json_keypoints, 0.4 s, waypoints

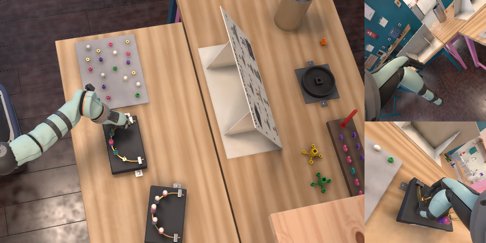R 559 -449 35, 0 0 -100, 89 -46 0, 4, tips 14 27 90, 15 50 92, 5 37 59. L 513 225 314, 0 0 -100, -100 0 0, 81, tips 13 10 103, 18 -89 104, 3 -90 105. Base. Camera 340 -1145 1874, 21 32 -92, 93 -34 9
{"right": {"points": [558.5, -448.8, 155.3, 548.0, -443.7, 35.2, 569.4, -454.6, 35.3], "thumb": [14.4, 26.6, 90.2], "index": [15.1, 49.7, 92.1], "middle": [5.3, 36.8, 59.2]}, "left": {"points": [513.7, 225.0, 434.4, 463.1, 225.1, 314.5, 563.7, 225.1, 314.2], "thumb": [12.8, 10.3, 103.3], "index": [17.8, -89.0, 104.3], "middle": [3.4, -89.5, 105.2]}, "base": [0.0, 0.0, 0.000]}

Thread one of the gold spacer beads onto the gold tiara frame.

{"right": {"points": [558.4, -449.1, 155.0, 545.4, -442.7, 34.9, 572.2, -456.4, 35.0], "thumb": [14.3, 21.9, 90.1], "index": [14.6, 55.4, 92.1], "middle": [5.2, 36.8, 59.1]}, "left": {"points": [513.6, 225.3, 434.4, 463.0, 225.2, 314.5, 563.6, 225.3, 314.3]}}
